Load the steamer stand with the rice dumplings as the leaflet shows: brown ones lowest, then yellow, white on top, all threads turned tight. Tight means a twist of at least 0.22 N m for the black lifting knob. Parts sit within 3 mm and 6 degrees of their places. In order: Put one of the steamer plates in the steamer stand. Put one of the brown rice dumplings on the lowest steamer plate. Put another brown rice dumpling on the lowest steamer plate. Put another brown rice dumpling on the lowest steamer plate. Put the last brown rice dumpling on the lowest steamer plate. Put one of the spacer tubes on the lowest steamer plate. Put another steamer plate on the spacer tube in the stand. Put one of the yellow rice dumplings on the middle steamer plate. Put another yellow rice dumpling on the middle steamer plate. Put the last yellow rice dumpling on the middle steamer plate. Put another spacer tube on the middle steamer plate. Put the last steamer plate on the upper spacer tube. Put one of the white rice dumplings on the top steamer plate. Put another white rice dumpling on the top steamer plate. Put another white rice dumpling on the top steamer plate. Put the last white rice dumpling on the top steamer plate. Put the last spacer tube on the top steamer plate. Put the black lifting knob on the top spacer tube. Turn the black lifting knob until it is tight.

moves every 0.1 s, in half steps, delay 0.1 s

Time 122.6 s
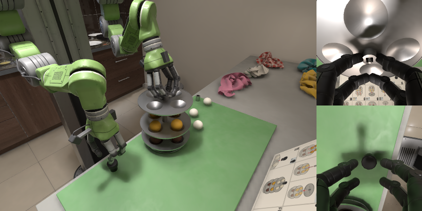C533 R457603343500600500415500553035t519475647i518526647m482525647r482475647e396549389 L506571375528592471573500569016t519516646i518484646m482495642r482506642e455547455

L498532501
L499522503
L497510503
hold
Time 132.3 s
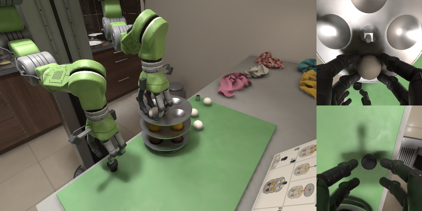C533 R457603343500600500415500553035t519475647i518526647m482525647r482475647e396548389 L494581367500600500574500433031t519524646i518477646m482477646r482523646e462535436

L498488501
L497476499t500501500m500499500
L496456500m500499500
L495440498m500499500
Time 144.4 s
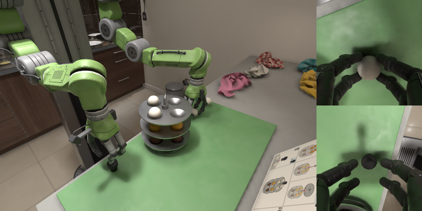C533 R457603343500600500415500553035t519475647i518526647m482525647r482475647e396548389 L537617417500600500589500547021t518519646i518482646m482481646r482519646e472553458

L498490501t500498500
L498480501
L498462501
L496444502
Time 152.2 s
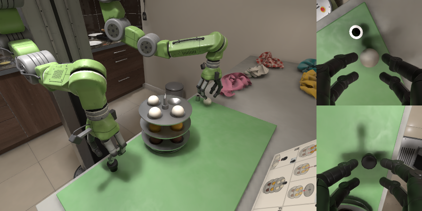C533 R458603343500600500415500553035t519475647i518526647m482525647r482475647e396547389 L560609441500600500595500531037t518527646i518474646m482474646r482526647e486549463

L496540502
L496528502t500498501i500502501m500502501r500497500
L498514501t500493501i500507501m500508501r500491500
L497504499t500489500i500511500m500512500r500488499
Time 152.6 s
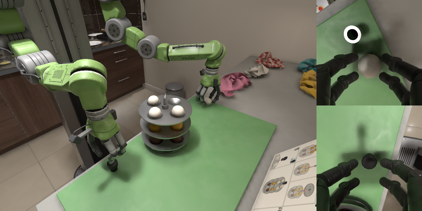C533 R458603343500600500415500553035t519475647i518526647m482525647r482475647e396547389 L559617441500600500595500531035t518526647i518475647m482475647r482525647e486552463

L497500499t500497499i500503499m500504499r500496499
Lt500496498i500507497m500506497r500493497
hold
Lr500494498
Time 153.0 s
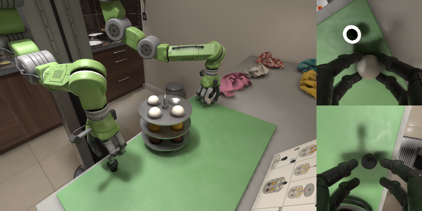C533 R458603343500600500415500553035t519475647i518526647m482525647r482475647e396547389 L559617441500600500595500531024t518520646i518480646m482482646r482519646e486552463

Lm500503499
L498496501i500505499
L498488501
L498478501
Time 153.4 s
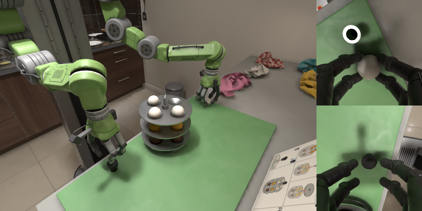C533 R458603343500600500415500553035t519475647i518526647m482525647r482475647e396547389 L559617441500600500595500531022t518519646i518481646m482482645r482518646e485552463

L498462501
L496446500
L496424500
L496408500
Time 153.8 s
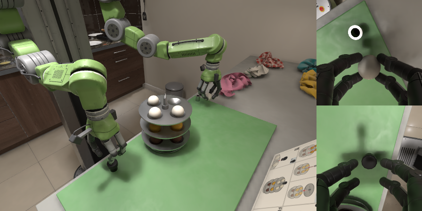C533 R458603343500600500415500553035t519475647i518526647m482525647r482475647e396547389 L559608441500600500595500531022t518519646i518481646m482482645r482518646e485550463

Re502498499 L490400491501506502500e510472493
L481402482501510502500
L467410464501514502500
L450426449501518502500
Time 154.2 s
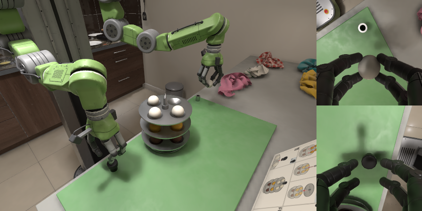C533 R458603343500600500415500553035t519475647i518526647m482525647r482475647e396547389 L557588438501600500596499526021t518519646i518481646m482482645r482517646e486544462

Re502502499 L438442435501522502500e470462480
L430456427501522502500
L426468423501524502500
L425480421499526503500
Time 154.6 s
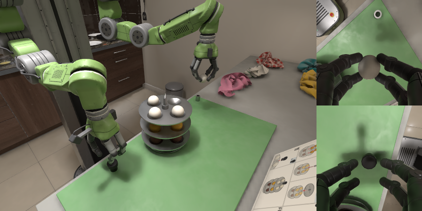C533 R457603343500600500415499553035t519475647i518526647m482525647r482475647e396547389 L544576424501600500599499511021t518519646i518482646m482482645r482517646e479537459

L425482419499526503500
Re502502499 L425484419499524503500e471478478
L425486421499522503500
L425490421499522503500
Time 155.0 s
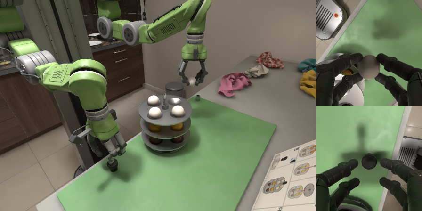C533 R458603343500600500415500553035t519475647i518526647m482525647r482475647e396547389 L529573407500600500600500493021t518519646i518482646m482482645r482517646e472534454

L430494426500518500500
L438500435500514500500
L450512449498510501500
L466522465498506501500
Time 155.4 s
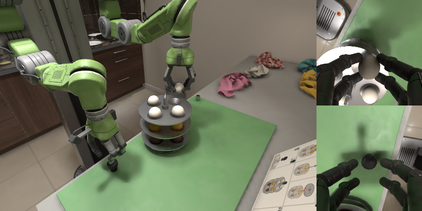C533 R457603343500600500415500553035t519475647i518526647m482525647r482475647e396547389 L515573392501600501598500481021t518519646i518482646m482482645r482517646e467532449

L479522481
L491518493
L496510500
hold
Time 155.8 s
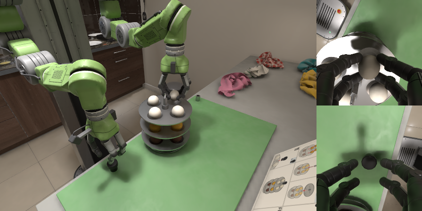C533 R457603343500600500415500553035t519475647i518526647m482525647r482475647e396547389 L512577388500600500598500480021t518519646i518482646m482482645r482517646e466534447

hold
hold
Lm500503500
hold
hold
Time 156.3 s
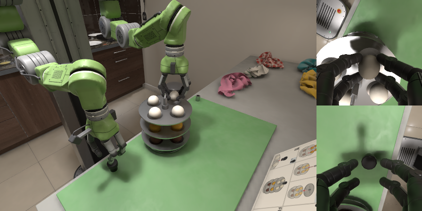C533 R457603343500600500415500553035t519475647i518526647m482525647r482475647e396547389 L512577388500600500598500480021t518519646i518482646m482482646r482517646e466535447

L499498503
hold
hold
L499508503
L498516501
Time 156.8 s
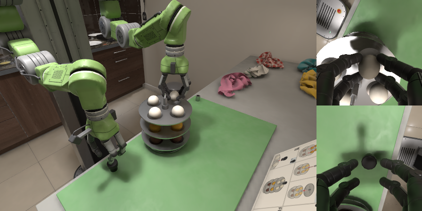C533 R457603343500600500415500553035t519475647i518526647m482525647r482475647e396547389 L512577388500600500598500480021t518519646i518482646m482483646r482517646e466535447

L498518501
L498512501i500503499m500502499r500497499
L499508503t500499500i500501500m500501500r500499500
L499504503t500501500i500499500m500499500r500501500
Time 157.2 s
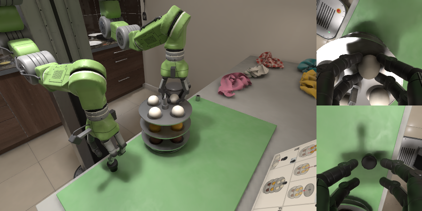C533 R457603343500600500415500553035t519475647i518526647m482525647r482475647e396547389 L512581388500600500598500480021t518519646i518482646m482482646r482517646e466537448

Lt500502500m500498500
Lt500502500i500498500m500498500r500502500
Lt500503500i500497500m500497500r500503500
Lt500505500i500495500m500494500r500507500
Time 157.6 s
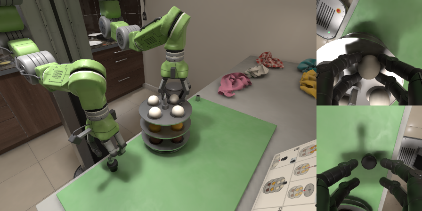C533 R457603343500600500415500553035t519475647i518526647m482525647r482475647e396547389 L512581388500600500598500480025t518521646i518480646m482481646r482519646e466537448

Li500495500m500492500
L498498501t500503501m500492501r500505501
L499490503m500494501
L500480504
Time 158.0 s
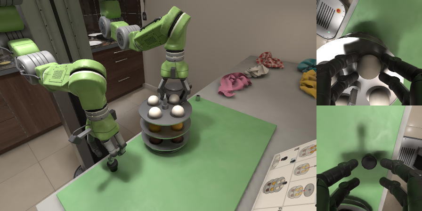C533 R457603343500600500415500553035t519475647i518526647m482525647r482475647e396547389 L512581388500600500598500480035t518526646i518475646m482473646r482525646e466537448

L500466506t500501500i500499500m500500499
L503458512t500499500i500500501m500503500
L509466531496500502500
L515484552494502502500t500499500
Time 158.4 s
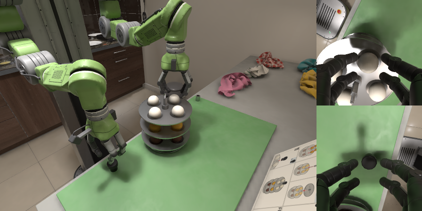C533 R457603343500600500415500553035t519475647i518526647m482525647r482475647e396547389 L513574390500600500598500479036t518526647i518474647m482473646r482526647e466533448

L522506573493502503500
L527522589490500502500
L528534597488500503500e483542557
L530540598486500504500
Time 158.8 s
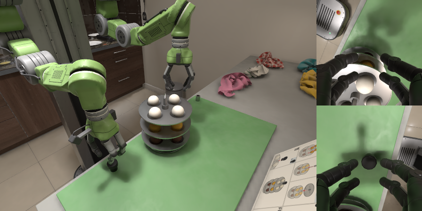C533 R457603343500600500415500553035t519475647i518526647m482525647r482475647e396547389 L518576406499600493598500479035t518525647i518474647m482474647r482526647e464536457

L536544596484500504500
L543540592484500503500
L548542588484500503500
L554542586484500503500
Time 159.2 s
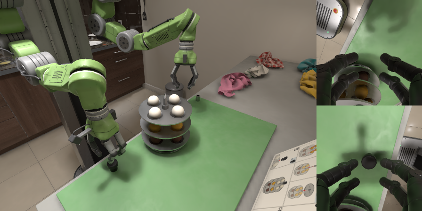C533 R457603343500600500415500553035t519475647i518526647m482525647r482475647e396548389 L526585425496598480598500479035t518525647i518474647m482474647r482526647e461544467

L558542582486500502500
L564542579486500502500
L563540573487500501500
L561540568490498502500
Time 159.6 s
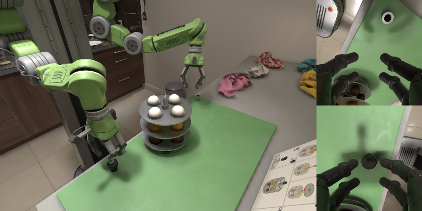C533 R457603343500600500415500553035t519475647i518526647m482525647r482475647e396548389 L539594442493595469598500478035t518525647i518474647m482474647r482526647e467549472

L550536557494498500500
L538532543496500500500
L521526524497500499500
L508518508
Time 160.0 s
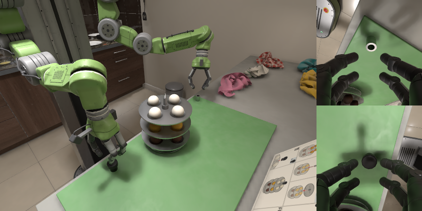C533 R458603343500600500415500553035t519475647i518526647m482525647r482475647e396548389 L549602453491593463598501478035t518525647i518474647m482474647r482526647e477550476

L498510501
hold
hold
hold
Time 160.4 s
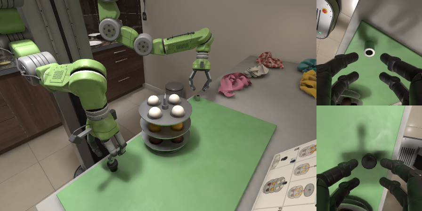C533 R458603343500600500415500553035t519475647i518526647m482525647r482475647e396548389 L550604453492593463598500479035t518525647i518474647m482474647r482526647e478551476

hold
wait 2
L497496499
hold
L497498499
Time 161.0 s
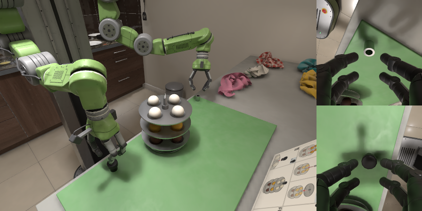C533 R458603343500600500415500553035t519475647i518526647m482525647r482475647e396548389 L550604453492593463598500479035t518525647i518474647m482474647r482526647e478551476

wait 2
L496510495
L493524490
L493538483
L492542482
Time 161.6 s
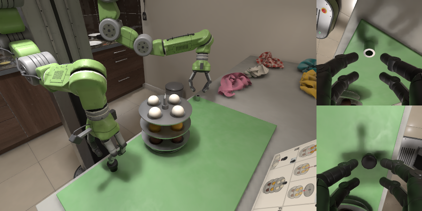C533 R458603343500600500415500553035t519475647i518526647m482525647r482475647e396548389 L549607452492593463598501479035t518525647i518474647m482474647r482526647e477552476

L494536485
L496524491t500497500i500504500m500503500r500497500
L496512495t500491500i500510500m500509500r500491500
Lt500489500i500512500m500512500r500488500
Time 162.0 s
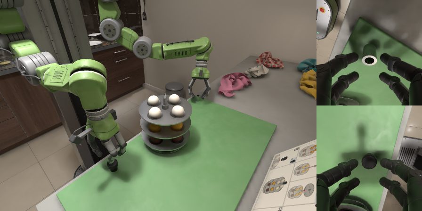C533 R458603343500600500415500553035t519475647i518526647m482525647r482475647e396548389 L549615449491593463598501479033t518524647i518475647m482475647r482526647e477555475

Lt500497499i500506498m500506498r500494498
L497498499t500497498i500507497m500506498r500495498
Lt500495498i500509497m500506498r500494498
Lt500492498
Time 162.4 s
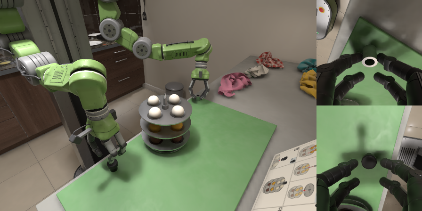C533 R458603343500600500415500553035t519475647i518526647m482525647r482475647e396548389 L548615448492593463598500479020t518519646i518483647m482485645r482516645e476555475

Lm500504499
L498498501
Lt500495499i500509497
L498496501
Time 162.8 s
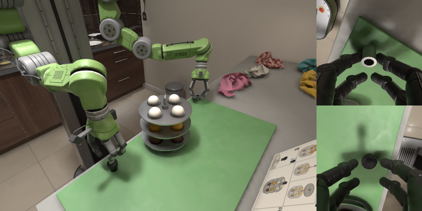C533 R458603343500600500415500553035t519475647i518526647m482525647r482475647e396548389 L548615448492593463598500479018t518517646i518482647m482490644r482511644e476555475

L498488501
L498478501
L497458499
L496440500
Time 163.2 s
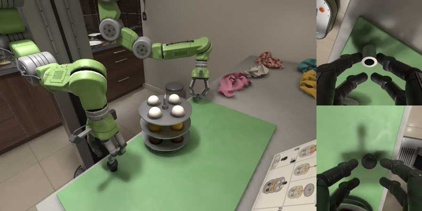C533 R458603343500600500415500553035t519475647i518526647m482525647r482475647e396548389 L549613448492593463598500479019t518517647i518482647m482490644r482510644e476555475

L496418500
L497402499
L495392493
L490390487500498500500
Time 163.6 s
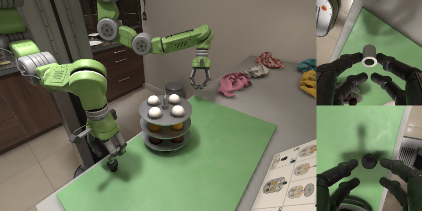C533 R458603343500600500415500553035t519475647i518526647m482525647r482475647e396548389 L548597448493593463598500479019t518517647i518482647m482490644r482510644e476549475

L479396470
L466406451499496503500
L453424431499496503500
L446440419499494503500
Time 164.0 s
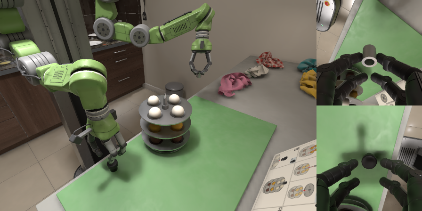C533 R458603343500600500415500553035t519475647i518526647m482525647r482475647e396548389 L545576442494593463598499481019t518517647i518482647m482490644r482510644e475539473

L440458410499494503500
L438470405499494503500
L439478402498494501500
L440482404498494501500
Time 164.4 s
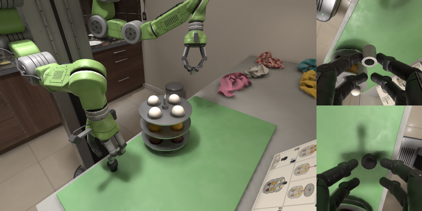C533 R457603343500600500415500553035t519475647i518526647m482525647r482475647e396548389 L533566424495593463599500486019t518517647i518482647m482490644r482510644e467535469

L438482405498494501500
L438482405498494501500
L438482405498494501500
L438482405499494503500
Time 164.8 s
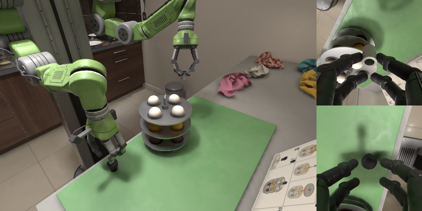C533 R458603343500600500415500553035t519475647i518526647m482525647r482475647e396548389 L521563403497593463600499491019t518517647i518482647m482490644r482510644e463535464

L440482408500494500500
L444484413500496500500
L452488427498496501500
L463492442
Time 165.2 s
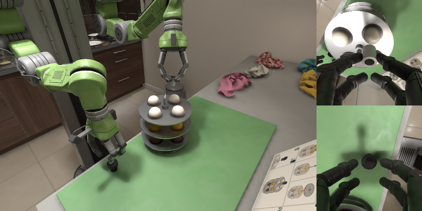C533 R457603343500600500415500553035t519475647i518526647m482525647r482475647e396548389 L509559384498593464600500495019t518517647i518482647m482490644r482510644e461533457

L474498463
L483504481
L492504492
Le510536487
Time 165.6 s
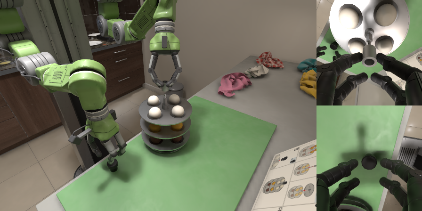C533 R457603343500600500415500553035t519475647i518526647m482525647r482475647e396548389 L503559374499593463600500496019t518517647i518482647m482490644r482510644e461533454

hold
hold
R498514501 L500502504t500492497i500511496m500502499r500498499
R498530501 L500504506t500489496i500515495m500506498r500494498
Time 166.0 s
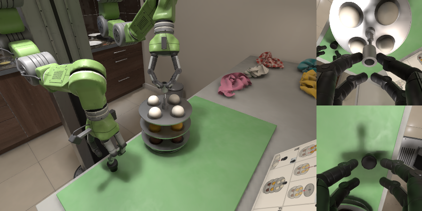C533 R457603343500600500415500553035t519475647i518526647m482525647r482475647e396548389 L503559374498593463600500496019t518517647i518482647m482490644r482510644e461534453

R498542501 L500510504
R498546501 L501514502t500489496i500516494m500505498r500495498
R499540503 L499520503
R499528503t500504500i500497500m500497500r500504500 L499520503
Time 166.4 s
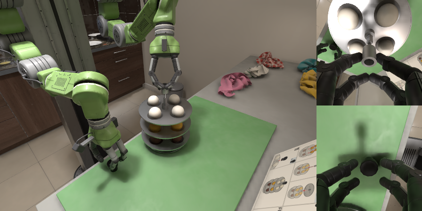C533 R457611343499600501415499553035t519475647i518526647m482525647r482475647e396551389 L503562374498593463600500496017t518516647i518483647m482494643r482507643e461535454

R499516503t500510500i500491500m500491500r500509500 L499522503
Rt500512500i500488500m500488500r500512500 L499524503
R498500501t500504499i500496499m500495499r500505499 L499528503
Rt500507497i500490496m500490496r500511496 L498528501
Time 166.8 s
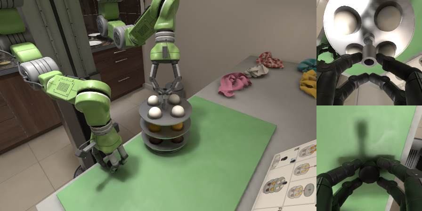C533 R458615343500600500415499553019t519484647i518519647m482518647r482482647e396553389 L503567375498593463600500496017t519516647i518483647m482494643r482507643e460538454

Rt500510496i500487495m500486495r500514495 L498526501
Rm500487495 L498522501t500492497i500512496m500503499r500497499
Rr500511496 L498514501t500497499i500504499m500501500r500499500
Rm500489496 Lt500501500i500499500m500499500r500501500e504530494
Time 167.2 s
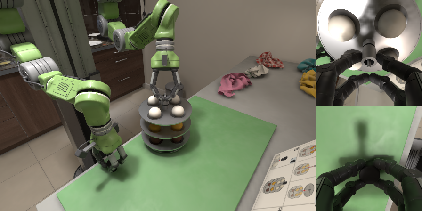C533 R457615343500600500415500553011t519487646i518514645m482514646r482487646e396553389 L503572374498593463600500496018t519516647i518483647m482494643r482507643e460541455

L497500503t500501500i500499500m500499500r500501500
R499498503 Lt500502500i500498500m500498500r500502500
R499490503 Lt500502500i500498500m500497500r500503500
R499478503 Lt500506500i500495500m500491501r500508501
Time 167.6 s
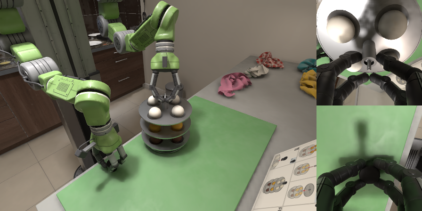C533 R457615343500600500415500553011t519487646i518514646m482514646r482487646e396553389 L503573374498593463600500496022t519518647i518480648m482492643r482508644e460543455

R498458501 Lt500507500i500494499m500486502r500513502
R498440501 Lm500487502r500513502
R500418500 L499494509i500498499m500491502r500509502e502510499
R502402504500498500500 L499488518m500495502r500505502e503512503
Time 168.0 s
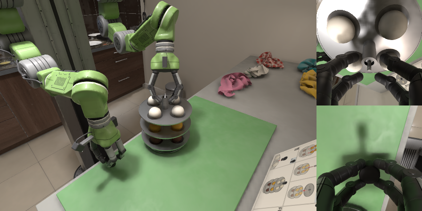C533 R457607343500600500415500553011t519487646i518514646m482514646r482487646e396550389 L503573374498593463600500496034t519525647i518475647m482480645r482520645e460543455

R511394511500488500500e507472495 L501476532m500497501r500503501e497500512
R521396519501478502500 L502468545
R537408532501470502500 L503466559503500501500
R553418543501464502500 L510466570506500500500
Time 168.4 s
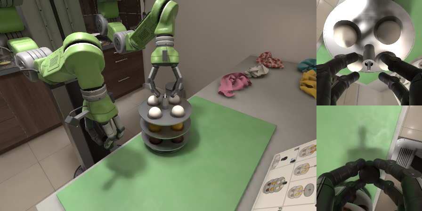C533 R460587345501600500411501546010t519488646i518514646m482514646r482487646e398543388 L503569380499593463600500496035t519526647i518475646m482475647r482525647e459543458

R560434549501462502500 L521482580513500499500
R563448552500460500500 L532498586517500499500e504492516
R564460553502460499500 L542516589522500500500e509496511
R566464553502462499500e527484502 L546526589524500501500e512494508
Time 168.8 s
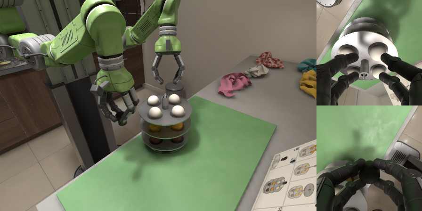C533 R472572354500600499402500521010t519488646i518514646m482514646r482487646e407534388 L507565397499595469600500496035t519526647i518475646m482475647r482525647e458541463

R568466554500462500500 L550534587526500500500
R569468556500462500500 L549538586528500499500
R571466559500462500500 L549538581525500498500
R571470559501466497500 L544538575521500498500
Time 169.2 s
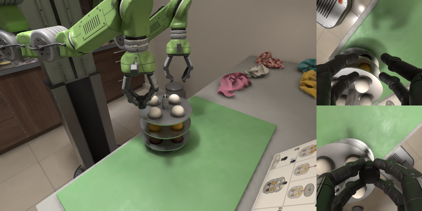C533 R487565365499600500400499492010t519488646i518514646m482514646r482487646e418528389 L518572415499599486600500496035t519526647i518475646m482475647r482525647e460540465

R561474552501474497500 L538532564516500497500
R548480543501480497500 L528524551513500499500
R531490528501488497500 L518516533508500499500
R517498515499494498500 L509510520
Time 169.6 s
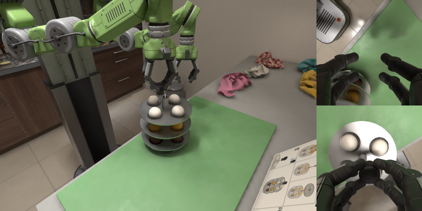C533 R500560376499600500404499472010t519488646i518514646m482514646r482487646e429523392 L527579429499600498600501496035t519526647i518475646m482475647r482525647e463542465

R504500505 L502502510
R498498501 L497498503502500499500
hold
R496500502502500499500
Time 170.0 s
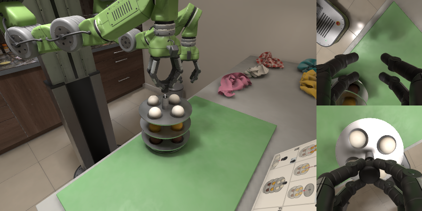C533 R503560378500600499405500469010t519488646i518514646m482514646r482487646e431522393 L529581432500600500600500496035t519526647i518475646m482475647r482525647e464543466

hold
hold
hold
hold
R495498498
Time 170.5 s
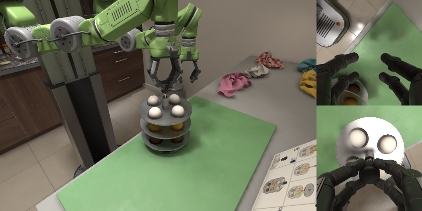C533 R503560378500600500405500469010t519488646i518514646m482514646r482487646e431522393 L529581432500600500600500496035t519526647i518475646m482475647r482525647e464543466

R492498497
hold
hold
Rt499507497i501490496m501489496r501511495
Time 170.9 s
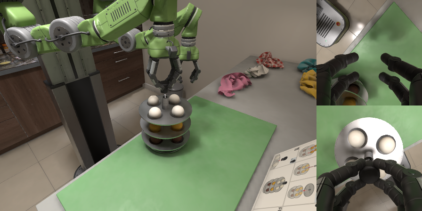C533 R503560378500600500405500469010t519488646i518514646m482514646r482487646e431523393 L528581432500600500600500496035t519526647i518475646m482475647r482525647e464543466

hold
Rt499512495i501483493m501482493r501518492
R497502499t499516492i501477489m501476489r501524488
R499504498i501476488m501476488r501524487
R497508499i501478489m501477489r501523488e502500499
